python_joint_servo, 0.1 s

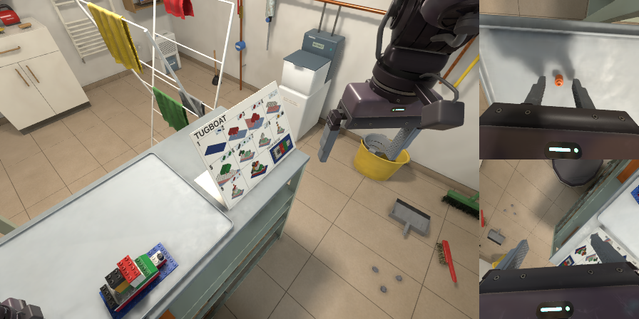R joints -15 141 41 121 -72 49 155, 387 -216 424, 0 0 -100, 0 100 0, 110. L joints 84 113 -126 118 -51 -16 42, 192 462 34, 0 0 -100, 72 69 0, 46. Torso joints 854. Base. Camera 132 -1 703, 66 -3 -75, -4 -100 0
right.servo_j([-0.255, 2.459, 0.719, 2.106, -1.262, 0.854, 2.697])
right.gripper.move(0.110)
left.servo_j([1.471, 1.968, -2.207, 2.061, -0.890, -0.283, 0.740])
left.gripper.move(0.046)
torso.move(0.854)
base.move(0.000, 0.000, 0.000)

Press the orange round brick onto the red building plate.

right.servo_j([-0.254, 2.458, 0.719, 2.106, -1.263, 0.855, 2.696])
left.servo_j([1.466, 1.953, -2.235, 2.046, -0.847, -0.284, 0.731])
left.gripper.move(0.030)
